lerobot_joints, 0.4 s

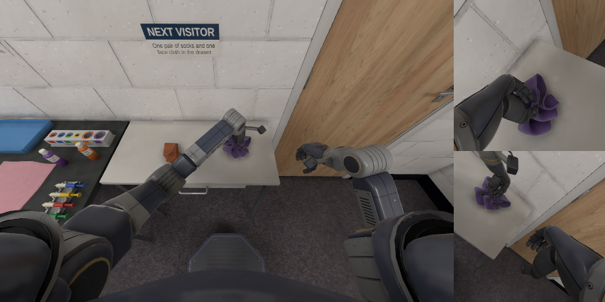R joints 94 40 -84 126 41 -84 9, 397 -287 954, 0 0 -100, 99 10 0, 39, tips 15 20 124, 21 74 125, 4 74 125, -13 74 122, -27 77 109. L joints -10 48 -40 59 15 -73 30, 576 -64 857, -14 3 -99, -96 26 14, 16, tips 15 -30 124, 21 -61 125, 4 -61 125, -13 -58 122, -28 -62 109. Torso joints 609. Base. Head 0 55. Camera 105 -2 1460, 57 0 -82, 0 -100 0
{"right_j1.pos": 93.9, "right_j2.pos": 40.0, "right_j3.pos": -83.5, "right_j4.pos": 125.7, "right_j5.pos": 41.3, "right_j6.pos": -84.0, "right_j7.pos": 9.4, "right_grip.pos": 41, "right_thumb_x.pos": 14.5, "right_thumb_y.pos": 19.5, "right_thumb_z.pos": 124.2, "right_index_x.pos": 21.1, "right_index_y.pos": 74.0, "right_index_z.pos": 125.2, "right_middle_x.pos": 3.6, "right_middle_y.pos": 73.9, "right_middle_z.pos": 125.0, "right_ring_x.pos": -12.7, "right_ring_y.pos": 74.3, "right_ring_z.pos": 122.0, "right_little_x.pos": -27.3, "right_little_y.pos": 76.8, "right_little_z.pos": 109.0, "left_j1.pos": -9.8, "left_j2.pos": 48.2, "left_j3.pos": -40.4, "left_j4.pos": 59.0, "left_j5.pos": 15.4, "left_j6.pos": -72.6, "left_j7.pos": 30.2, "left_grip.pos": 17, "left_thumb_x.pos": 15.1, "left_thumb_y.pos": -29.9, "left_thumb_z.pos": 124.5, "left_index_x.pos": 20.8, "left_index_y.pos": -60.6, "left_index_z.pos": 125.5, "left_middle_x.pos": 3.7, "left_middle_y.pos": -61.2, "left_middle_z.pos": 125.2, "left_ring_x.pos": -12.9, "left_ring_y.pos": -58.0, "left_ring_z.pos": 122.2, "left_little_x.pos": -27.6, "left_little_y.pos": -62.4, "left_little_z.pos": 109.2, "t1.pos": 609.4, "forward.pos": 0.0, "left.pos": 0.0, "turn_left.pos": 0.0, "pan.pos": 0.1, "tilt.pos": 55.0}

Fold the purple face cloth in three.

{"right_j1.pos": 93.9, "right_j2.pos": 40.0, "right_j3.pos": -83.5, "right_j4.pos": 125.7, "right_j5.pos": 41.3, "right_j6.pos": -84.0, "right_j7.pos": 9.4, "right_grip.pos": 41, "right_thumb_x.pos": 14.6, "right_thumb_y.pos": 19.2, "right_thumb_z.pos": 124.2, "right_index_x.pos": 21.0, "right_index_y.pos": 73.8, "right_index_z.pos": 125.0, "right_middle_x.pos": 3.7, "right_middle_y.pos": 73.8, "right_middle_z.pos": 125.0, "right_ring_x.pos": -12.7, "right_ring_y.pos": 74.4, "right_ring_z.pos": 122.0, "right_little_x.pos": -27.2, "right_little_y.pos": 76.8, "right_little_z.pos": 109.1, "left_j1.pos": -9.8, "left_j2.pos": 48.4, "left_j3.pos": -40.4, "left_j4.pos": 59.2, "left_j5.pos": 15.4, "left_j6.pos": -73.0, "left_j7.pos": 30.2, "left_grip.pos": 1, "left_thumb_x.pos": 15.2, "left_thumb_y.pos": -37.7, "left_thumb_z.pos": 124.5, "left_index_x.pos": 20.8, "left_index_y.pos": -51.6, "left_index_z.pos": 125.6, "left_middle_x.pos": 3.7, "left_middle_y.pos": -53.1, "left_middle_z.pos": 125.3, "left_ring_x.pos": -12.9, "left_ring_y.pos": -49.3, "left_ring_z.pos": 121.5, "left_little_x.pos": -27.7, "left_little_y.pos": -54.2, "left_little_z.pos": 109.2, "t1.pos": 609.4, "forward.pos": 0.0, "left.pos": 0.2, "turn_left.pos": 0.0, "pan.pos": 0.1, "tilt.pos": 55.0}
